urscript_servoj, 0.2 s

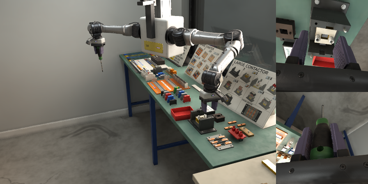R joints 97 56 -85 124 99 -97 -141, 419 -241 316, 0 0 -100, 48 -87 0, 31. L joints 66 100 -89 93 93 -68 59, 305 676 131, 0 -1 -100, 92 -39 0, 48. Torso joints 395. Base. Camera 1296 1376 763, -55 -73 -40, -78 62 -7
servoj([1.6946, 0.9845, -1.4814, 2.1663, 1.7330, -1.6908, -2.4535]) # right
rq_move(170) # right
servoj([1.1578, 1.7416, -1.5526, 1.6263, 1.6294, -1.1793, 1.0374]) # left
rq_move(125) # left
set_torso([0.395])
set_base([0.000, 0.000, 0.0000])

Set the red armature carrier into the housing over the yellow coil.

servoj([1.6953, 0.9841, -1.4812, 2.1656, 1.7337, -1.6919, -2.4538]) # right
rq_move(255) # right
servoj([1.1378, 1.7364, -1.5692, 1.4607, 1.6984, -1.1570, 0.8605]) # left
rq_move(75) # left
